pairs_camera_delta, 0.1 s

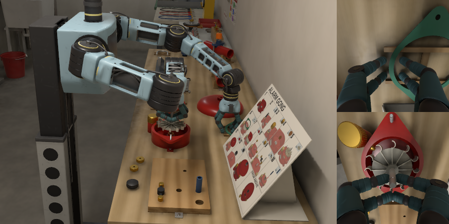R 12 38 1477, -4 91 41, 100 5 0, 6, tips 19 -12 109, 19 11 109, -19 5 107, -19 -6 107. L 243 68 1606, -4 91 41, 100 4 0, 24, tips 19 20 131, 19 -20 131, -19 -20 131, -19 20 131. Base. Camera 733, 4 -91 -41

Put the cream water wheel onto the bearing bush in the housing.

R: position x=+0 y=+6 z=+3 rotation rx=+0.1 ry=+0.0 rz=+0.0 grip=-6 thumb thumb_x=+0 thumb_y=+5 thumb_z=-3 index index_x=+0 index_y=-9 index_z=-6 middle middle_x=+0 middle_y=-6 middle_z=-4 ring ring_x=+0 ring_y=+6 ring_z=-4 | L: position x=+0 y=+0 z=+0 grip=+1 thumb thumb_x=+0 thumb_y=+0 thumb_z=+0 index index_x=+0 index_y=+0 index_z=+0 middle middle_x=+0 middle_y=+0 middle_z=+0 ring ring_x=+0 ring_y=-1 ring_z=+0 | base forward=+0 left=+0 turn_left=+0.0
